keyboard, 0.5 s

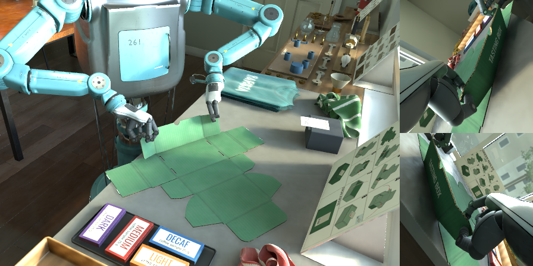R -118 633 867, 23 92 -32, 92 -31 -23, 0, tips 19 35 106, 24 52 108, 6 44 63. L 104 635 1029, 21 93 -31, 10 29 95, 0, tips 19 -36 106, 19 -52 108, 7 -45 63. Base. Camera 688, 4 55 83, 100 -8 0

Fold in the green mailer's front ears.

R> d34 r9 s2 k6 q27 j6 thumb 1 0 0 index 0 -1 -1 middle 0 1 -1 L> d1 r9 s27 i3 e28 l8
